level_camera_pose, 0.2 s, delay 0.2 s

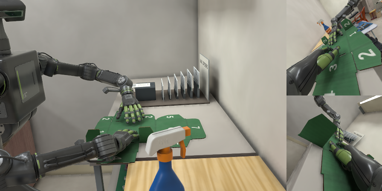R -113 493 888, 11 89 45, 23 -46 85, 32, tips 68 90 84, 33 132 108, 6 142 113, -21 133 108, -46 112 95. L -97 469 1117, 7 94 -32, -20 33 92, 29, tips 68 -88 86, 32 -127 111, 6 -138 116, -21 -129 111, -45 -107 98. Base. Camera 1272, -2 29 96, 100 7 0
R472623472511589545523454585032t500500500i500500500m500500500r500500500l500500500 L476617529507594468480533592029t500500500i500500500m500500500r500500500l500500500 B500500500

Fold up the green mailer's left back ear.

R471628471510591540524459588037t500489511i500497502m499492506r499494504 L485611547499600495484505599013t497497499i499511506m500514508r501511507l502509505
